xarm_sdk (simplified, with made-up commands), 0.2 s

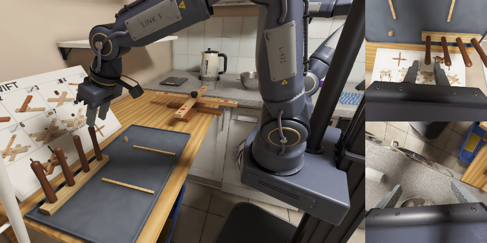R 240 -377 257, 0 0 -100, 72 70 0, 110. L 493 470 174, 42 12 -90, -26 97 0, 34. Base. Camera 30 700 401, 52 -72 -46, -81 -58 -1
right.set_servo_cartesian([240.1, -376.5, 256.7, -179.9, 0.2, 134.2])
right.set_gripper_position(850)
left.set_servo_cartesian([493.5, 470.1, 173.5, 180.0, 26.0, -164.9])
left.set_gripper_position(260)
base.move(0.0, 0.0, 0.0)

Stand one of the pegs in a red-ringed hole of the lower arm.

right.set_servo_cartesian([240.1, -376.6, 256.6, -179.9, 0.2, 134.2])
left.set_servo_cartesian([494.9, 478.1, 164.8, 180.0, 26.0, -164.4])
base.move(0.0, -0.1, 0.0)
